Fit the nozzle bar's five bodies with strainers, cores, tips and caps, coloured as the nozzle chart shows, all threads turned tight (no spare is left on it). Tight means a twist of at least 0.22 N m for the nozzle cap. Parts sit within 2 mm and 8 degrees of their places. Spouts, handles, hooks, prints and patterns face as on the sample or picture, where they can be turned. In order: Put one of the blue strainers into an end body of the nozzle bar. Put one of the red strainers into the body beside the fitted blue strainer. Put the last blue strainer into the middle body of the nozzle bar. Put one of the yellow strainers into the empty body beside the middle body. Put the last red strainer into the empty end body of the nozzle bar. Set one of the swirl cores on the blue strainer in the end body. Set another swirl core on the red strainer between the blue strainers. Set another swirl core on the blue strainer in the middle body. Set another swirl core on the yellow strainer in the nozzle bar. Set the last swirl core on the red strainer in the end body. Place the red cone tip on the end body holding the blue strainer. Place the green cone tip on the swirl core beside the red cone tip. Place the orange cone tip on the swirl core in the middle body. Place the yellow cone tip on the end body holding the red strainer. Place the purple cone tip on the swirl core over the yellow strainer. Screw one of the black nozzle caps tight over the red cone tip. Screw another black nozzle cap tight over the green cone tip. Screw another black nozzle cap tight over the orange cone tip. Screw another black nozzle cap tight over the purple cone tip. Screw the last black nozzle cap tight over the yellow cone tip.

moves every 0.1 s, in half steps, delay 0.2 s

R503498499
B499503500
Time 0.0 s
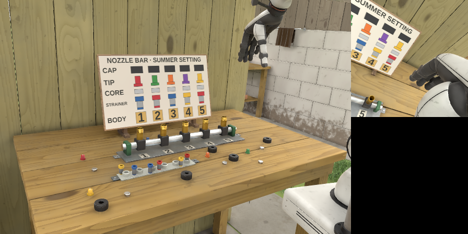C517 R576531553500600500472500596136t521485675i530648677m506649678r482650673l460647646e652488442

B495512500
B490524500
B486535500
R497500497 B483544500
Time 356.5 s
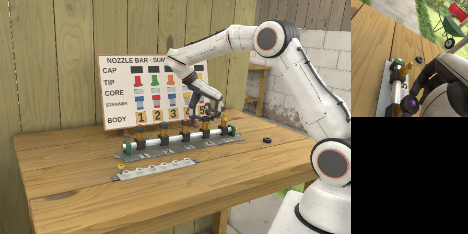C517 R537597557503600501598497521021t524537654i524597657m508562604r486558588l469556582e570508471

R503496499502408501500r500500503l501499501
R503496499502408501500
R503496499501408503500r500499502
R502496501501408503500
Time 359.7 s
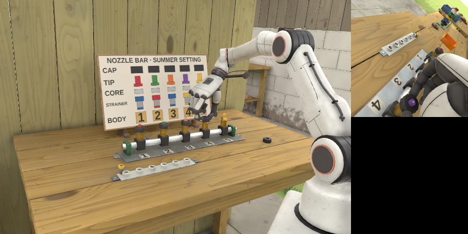C517 R536597558497600499427497432017t524540654i524594657m508562605r486557594l470555584e589513488

R504496500502588501500m500500495r500500496l501501496
R505496498502594501500t501507498i501492498m500500495r500500496l501501496
R505496498502594501500r500500496
R506496496504590502500m500500496r500501496l500501497
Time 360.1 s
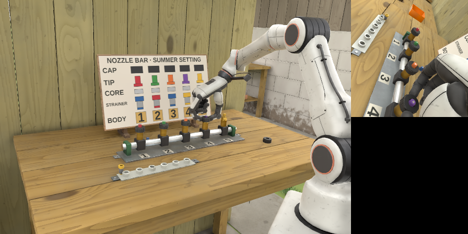C517 R536598558498600498401498487015t524540654i525591656m509562599r486557588l470557579e596501474

R504496495504584502500t501507498m500500496r500501496l500501497
R504496495504574500500m500500496r499501496l500501497
R503498497504564500500m500500496r499501496l500501497
R502498496504554500500m500501496l500501497
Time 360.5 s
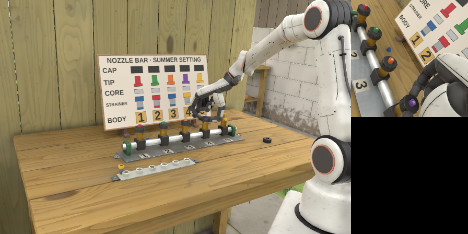C517 R537598558498600500412498548015t524541654i525591656m509562594r486558583l470558575e599492457

R502498496503548499500
R502498496503542499500m500502498r500502498
R502498496503536499500
R502498496503532499500
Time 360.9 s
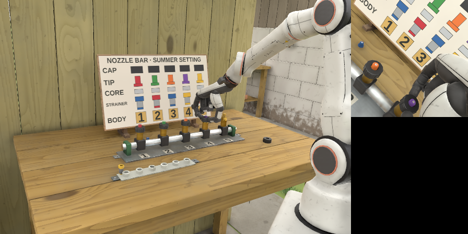C517 R537598558498600501433498575015t524541654i525591656m509563590r486558581l469559573e600490450

R502498496501532498500r499502499
R501498498501532498500
R501498498503530499500
R501498498503530499500
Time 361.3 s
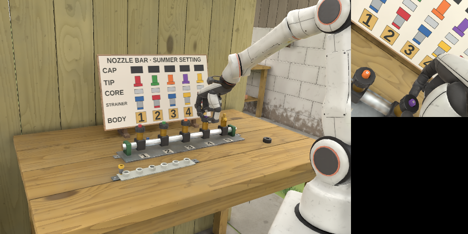C517 R537597558498600502457497590016t524541654i525591656m509564589r485561579l469559572e600489446

R501498498501534498500
R499498497501538498500
R499498497501546498500
R501498498501556498500
